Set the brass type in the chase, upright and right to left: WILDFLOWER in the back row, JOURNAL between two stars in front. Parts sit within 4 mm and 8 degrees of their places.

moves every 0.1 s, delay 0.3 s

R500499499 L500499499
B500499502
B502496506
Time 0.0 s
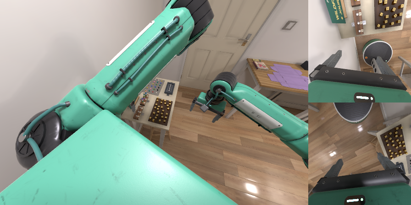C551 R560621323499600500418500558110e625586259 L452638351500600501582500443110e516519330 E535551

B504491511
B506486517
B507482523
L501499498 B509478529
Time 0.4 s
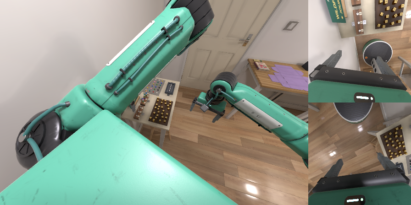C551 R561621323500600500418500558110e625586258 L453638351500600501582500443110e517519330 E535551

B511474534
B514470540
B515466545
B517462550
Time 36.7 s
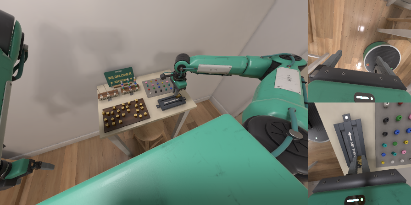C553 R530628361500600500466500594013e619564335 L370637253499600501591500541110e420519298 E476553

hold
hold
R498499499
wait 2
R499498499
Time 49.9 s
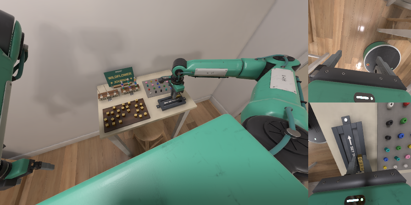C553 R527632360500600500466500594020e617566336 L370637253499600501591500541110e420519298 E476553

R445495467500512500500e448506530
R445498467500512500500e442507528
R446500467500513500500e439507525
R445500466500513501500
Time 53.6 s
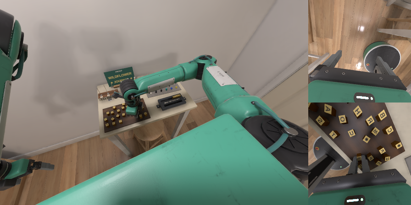C553 R471637325500600500512500599013e557578358 L371637253499600501591500541110e421518298 E476553

R500484499
R500478499
R504478502500505500500
R512485506501516500500e512491500
R521492512500529500500e524494498
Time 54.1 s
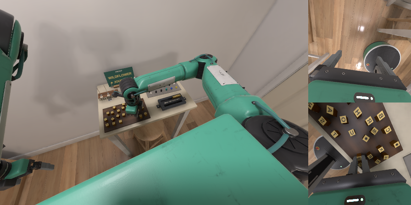C553 R471634325500600500512500599013e557576359 L371637253499600501591500541110e421518298 E476553

R529494517500541500500
R534495520500548500500
R537497521501551500500
R537498521501552500500
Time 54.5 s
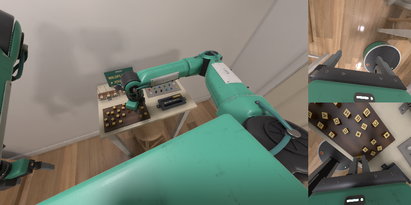C553 R475628328500600500533500594013e563573359 L371638253500600501591500541110e421519298 E476553

R536499521500552499500e541498488
R536499521500552500500e539496486
R536499522501552500500
R536499521501553500500
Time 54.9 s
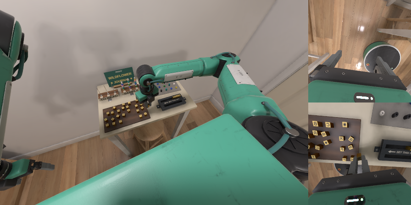C553 R490627337500600500587500549013e581573355 L370638253499600501591500541110e420519298 E476553

R536499521500552500500
R536500521500552500500
R535501521500552499500e530495482
R532502519501548499500e527495483
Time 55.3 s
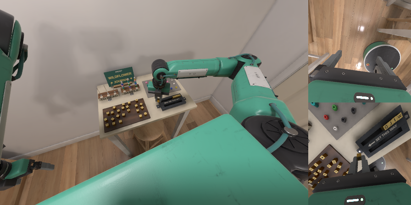C553 R505626347500600500597500476013e597572348 L370637253499600501591500541110e420519298 E476553

R526502516501539500500e520495486
R518503510500526500500
R509505504500513500500
R502505500
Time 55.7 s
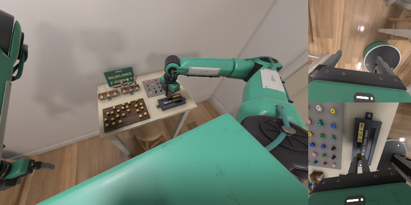C553 R519627356500600500556500417013e611570340 L370637253499600501591500541110e420519298 E476553

R499503499
hold
hold
hold
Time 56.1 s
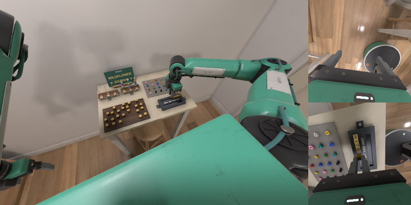C553 R524630359500600500534500406013e614570337 L370637253499600501591500541110e420519298 E476553

hold
hold
R499498499
hold
hold
R499499498
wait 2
R500504499
R500510499
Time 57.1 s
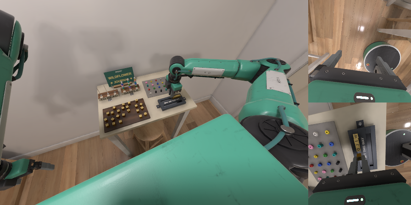C553 R524630359500600500534500406013e614570338 L370637253499600501591500541110e420519298 E476553

R500513499
R499511499
R500509499
R501508499
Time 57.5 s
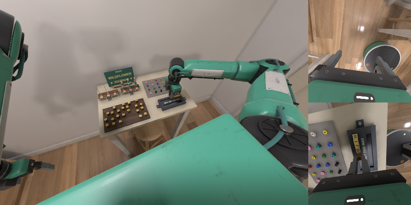C553 R524633359500600500534500406013e614571338 L370637253499600501591500541110e420519298 E476553

R502505500
R502501500
hold
hold
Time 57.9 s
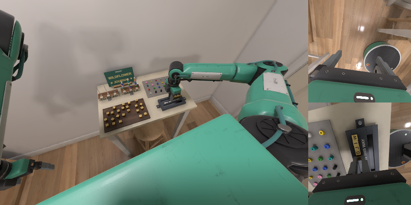C553 R524637359500600500534500406013e614573337 L370637253499600501591500541110e420519298 E476553

R500499499
hold
R500499499500500500510
R500499499500500500507
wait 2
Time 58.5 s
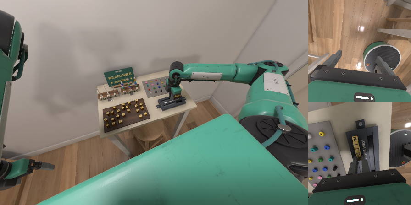C553 R525637359500600500534500406013e615573337 L370637253499600501591500541110e420519298 E476553

R499498499
R499490499
R498480498
R488479496501496500500
R474484493500491499500
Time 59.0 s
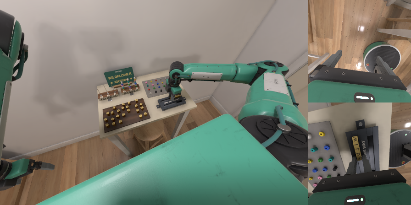C553 R525637359500600500534500406020e615573337 L370637253499600501591500541110e420519298 E476553

R456488491500484499500
R444488489500480500500e450504531
R439492486500478500500e443502531
R439496486500478500500
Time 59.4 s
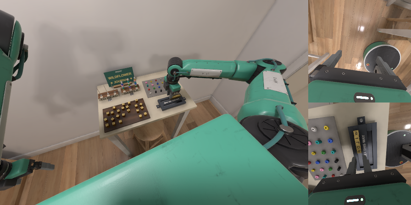C553 R520630358500600500540500408020e610572340 L370637253499600501591500541110e420519298 E476553

R439499486500478500500
R438499486500478500500
R439499486500478500500
R439499486500477501500
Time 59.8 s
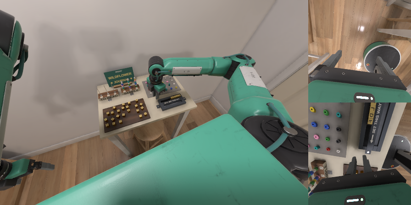C553 R496627353501600500565500424020e588573352 L370637253499600501591500541110e420519298 E476553

R439499487500478501500
R439500487500478501500
R439501486500478500500
R440503487501478500500
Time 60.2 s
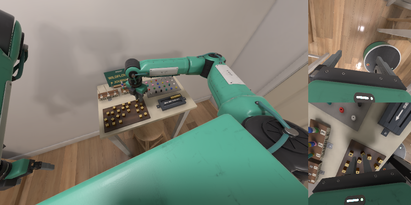C553 R470627347501600500586499449020e562575358 L371637253499600501591500541110e421519298 E476553

R450503489501482501500
R462503491500486501500
R480505495500492501500 L501499499
R493508498
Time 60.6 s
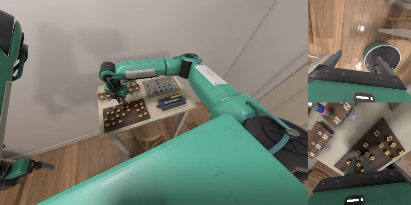C553 R445628342501600500598499479020e536576357 L371637253499600501591500541110e421519298 E476553

R501507500
hold
hold
R501499500
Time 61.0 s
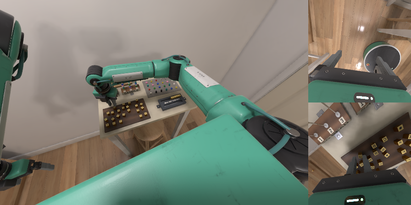C553 R434630340501600500600499493020e526577355 L371638253500600501591500541110e421519298 E476553

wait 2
R501499500
R502499500
R502499500
hold
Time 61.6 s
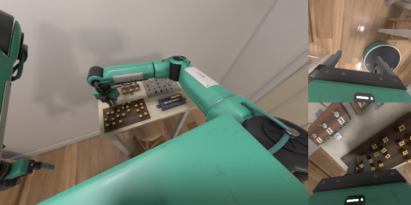C553 R434631340500600500600500492020e526577355 L371637253500600501591500541110e421519298 E476553

hold
R501503500
R501507500
R501511500
R501511499
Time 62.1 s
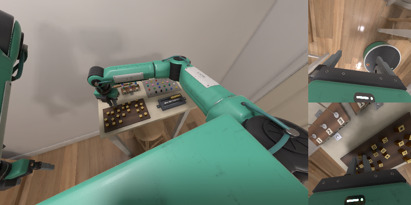C553 R435631340500600500600500492020e526577355 L371637253500600501591500541110e421519298 E476553

R501509499
R501505499
R501502499
hold
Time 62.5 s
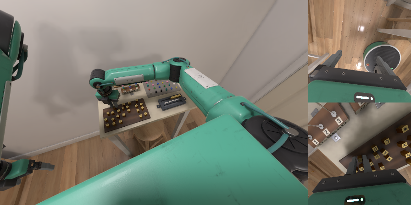C553 R435636340500600500600500492020e526580354 L371637253500600501591500541110e421519298 E476553

hold
hold
R501499499500500500480
hold
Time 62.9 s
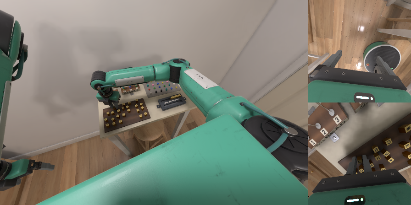C553 R435637340500600500600500492020e527580354 L371637253500600501591500541110e421519298 E476553

hold
R500499500
R500496500
R501490499
R501483499
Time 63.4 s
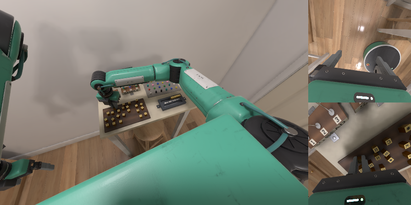C553 R435637340500600500600500492013e527580354 L371637253500600501591500541110e421519298 E476553

R501477499e498487502
R507478501500495500500e505486504
R520486504500487500500
R536493506500477500500
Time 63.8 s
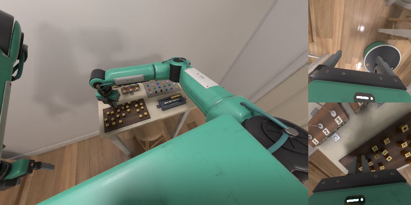C553 R435634340500600500600500492013e527578355 L371637253500600501591500541110e421519298 E476553

R549494510500469500500
R557495510499464499500
R560497511499461499500
R560499510499460499500
